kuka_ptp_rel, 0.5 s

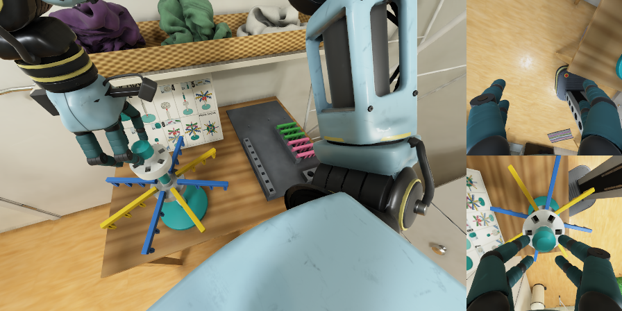R joints 142 15 -111 97 -41 82 96, 375 -2 340, 0 1 -100, -89 45 0, 41, tips 18 -29 131, 19 28 131, -19 25 130, -19 -25 131. L joints 23 102 -11 123 -74 94 -60, 354 379 236, 0 0 -100, 0 -100 0, 112, tips 19 66 131, 19 -66 131, -19 -66 131, -19 66 131. Torso joints 632. Base. Head -38 54. Camera 110 -43 572, 46 -36 -81, -62 -79 0

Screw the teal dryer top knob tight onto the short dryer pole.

R: PTP_REL {A1 -8.01, A2 3.51, A3 10.51, A4 3.43, A5 -7.13, A6 5.84, A7 -51.82}
R: GRIP(39.7)
R: SET_middle({middle_x 0.0, middle_y 1.4, middle_z 0.3})
R: SET_ring({ring_x 0.0, ring_y -0.9, ring_z 0.6})
L: PTP_REL {A1 -0.10, A2 -0.07, A3 0.20, A4 -0.04, A5 0.00, A6 0.13, A7 0.03}
